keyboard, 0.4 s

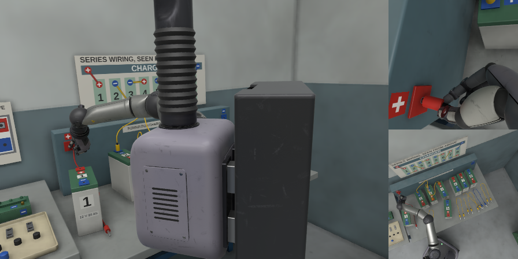R -492 290 1035, -84 39 38, 52 76 38, 0, tips 10 31 105, 13 49 106, 5 37 63, -8 34 56. Base. Camera 503, -1 22 97, 100 4 0

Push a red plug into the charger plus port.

> a3 w5 thumb 2 0 0 index 1 -1 0
